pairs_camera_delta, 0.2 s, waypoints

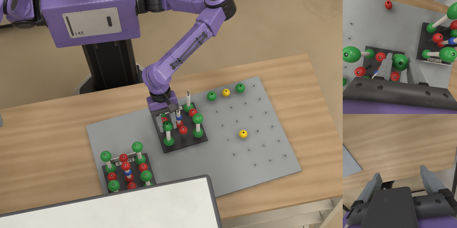R -603 32 1656, 4 47 88, -99 13 -2, 94. L -14 39 1761, 16 78 61, -96 28 -11, 36. Base. Camera 2542, -4 -47 -88

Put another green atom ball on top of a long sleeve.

R: position x=+0 y=+0 z=+0 | L: position x=+0 y=+5 z=+11 grip=-8 | base forward=+0 left=+0 turn_left=+0.0
